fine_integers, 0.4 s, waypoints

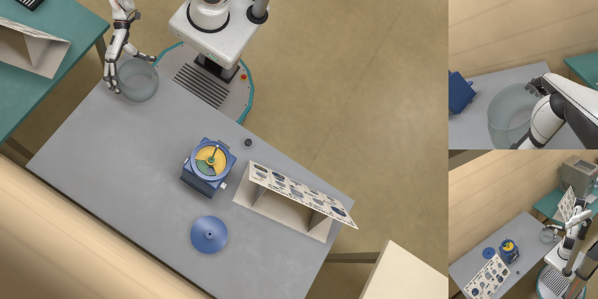R 385 -129 829, 17 75 -64, 98 -22 0, 136, tips 21 -44 156, 31 159 172, 6 160 173, -18 158 168, -40 152 142. Base. Camera 903 395 2263, -31 -4 -95, -53 84 14
38486,-12888,82862,-19128,-15263,-8957,13630,2136,-4417,15640,3071,15920,17170,593,16002,17278,-1764,15763,16821,-3996,15230,14201,0,0,0

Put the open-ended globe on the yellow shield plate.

38443,-12779,82769,-19116,-15252,-8938,13630,2225,-1011,17421,2906,14264,17467,572,15168,17138,-1765,15853,16747,-3981,15578,14062,1,1,0
